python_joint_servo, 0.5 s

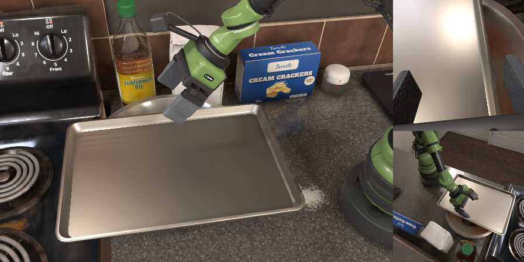R joints 34 39 104 -89 -26 -104, 384 -177 182, 66 2 -76, 0 -100 -3, 94. Camera 431 387 621, -12 -72 -68, -99 16 0
arm.servo_j([0.594, 0.680, 1.809, -1.550, -0.460, -1.811])
arm.gripper.move(0.094)

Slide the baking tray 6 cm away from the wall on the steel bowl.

arm.servo_j([0.607, 0.517, 1.872, -1.774, -0.495, -1.558])
